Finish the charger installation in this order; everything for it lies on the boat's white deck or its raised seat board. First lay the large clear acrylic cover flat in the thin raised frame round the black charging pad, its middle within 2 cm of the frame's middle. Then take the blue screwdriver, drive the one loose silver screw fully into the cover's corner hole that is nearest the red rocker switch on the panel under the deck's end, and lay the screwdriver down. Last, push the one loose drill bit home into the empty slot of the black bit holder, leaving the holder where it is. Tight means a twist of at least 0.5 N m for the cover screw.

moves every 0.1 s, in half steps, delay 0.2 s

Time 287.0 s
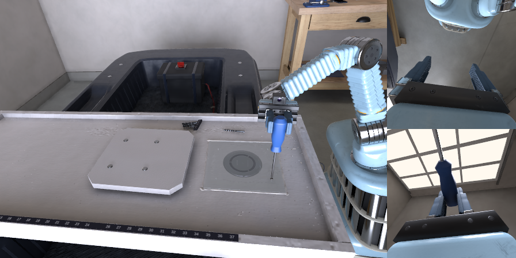C536 R541584361485480403599499484029e623579439 L698588380500600500599500488094e753571419

R506498501500468502500
R506498501500480502500
R504498501
hold
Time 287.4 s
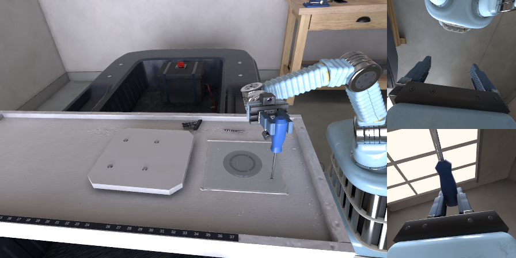C536 R541584361509480402600499510029e615586427 L698588380500600500599500488094e754571419

R502498500500500502500
hold
R502500500500504502500
R500502500501512502500
R500504500501524502500
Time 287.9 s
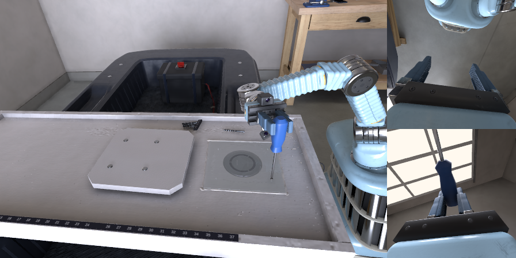C536 R542584361510480403599499510028e615586427 L698588380500600500599500488094e753571419

R496506501501534502500
R495508503502542500500
R495508503504544501500
R495508505504544501500
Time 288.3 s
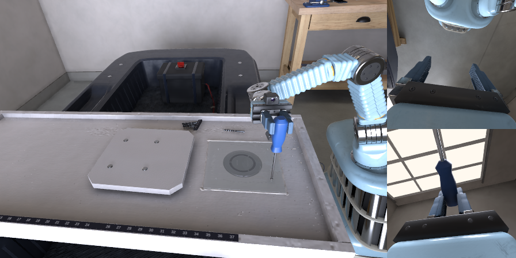C536 R541584361489479403599500489029e623579437 L698588380500600500599500488094e753571419

R492508506504544499500
R492508506504546499500
R495508505504546501500
R497510505504546501500
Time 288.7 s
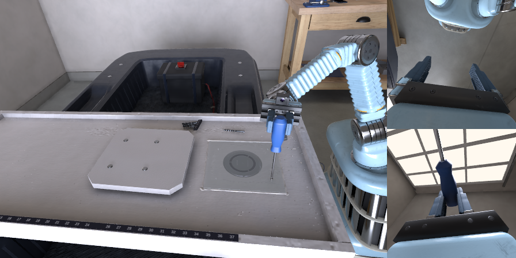C536 R540584361461480410592500461029e627577457 L698588380500600500599500488094e753571419

R497510505502546499500
R495510505502546499500
R495510505504544499500
R495510505502546499500
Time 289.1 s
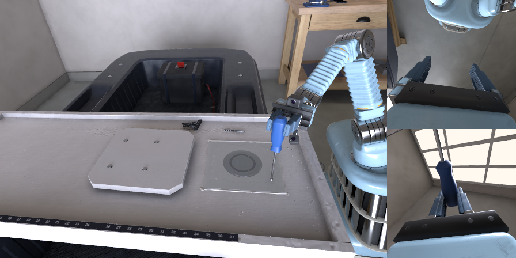C536 R539584362437480425576500435029e630576461 L698588380500600500599500488094e753571419

R496510507502546500500
R496510507502546500500
R496510507502546500500
R496510507502548499500
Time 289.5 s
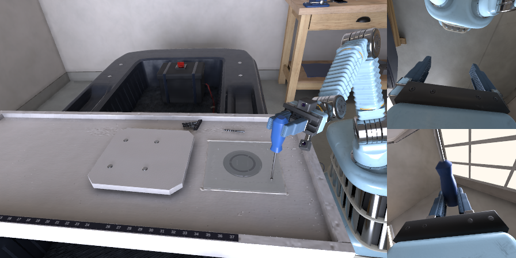C536 R539584363418480446555500416029e632575456 L698588380500600500599500488094e753571419

R496508507502548499500
R498508508502548500500
R499508510500546500500
R500508508500548500500
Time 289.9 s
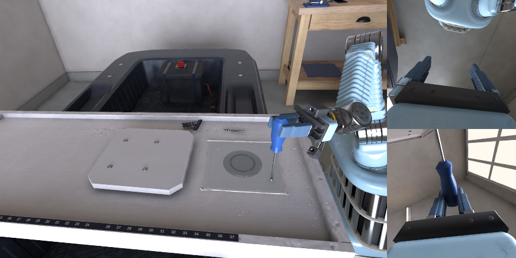C536 R538585363406481473527500404029e630575447 L698588380500600500599500488094e753571419

R500508508502548500500
R500506508502546500500
R502506509500546500500
R502506509500548500500
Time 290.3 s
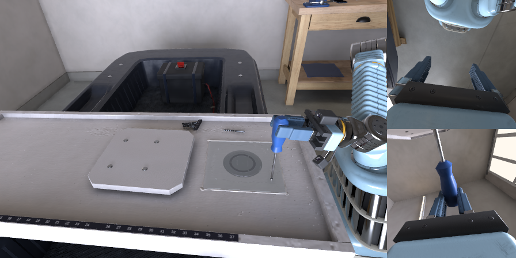C536 R538585364402480502498500400029e628577434 L698588380500600500599500488094e753571419

R504506507502548500500
R504506507500548500500
R504506507500546500500
R504506507500542500500
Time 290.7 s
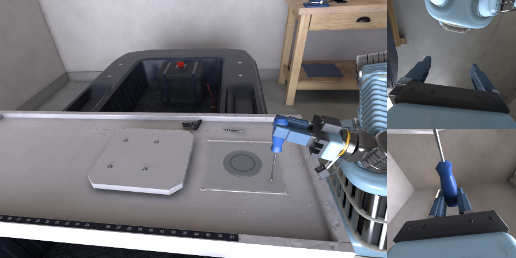C536 R539585365407480531468500405029e626582419 L698588380500600500599500488094e753571419

R505506505500536500500
R505506505500528498500
hold
hold
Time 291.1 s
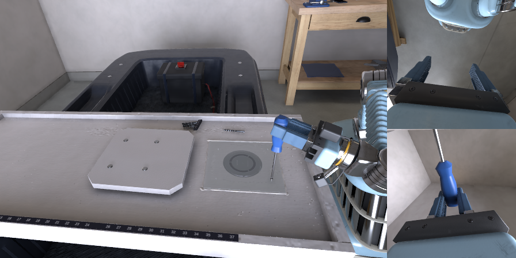C536 R539585366417480552447500415029e624589407 L698588380500600500599500488094e753571419

hold
R501504502500494498500
R502504500500484498500
R500502500500472500500
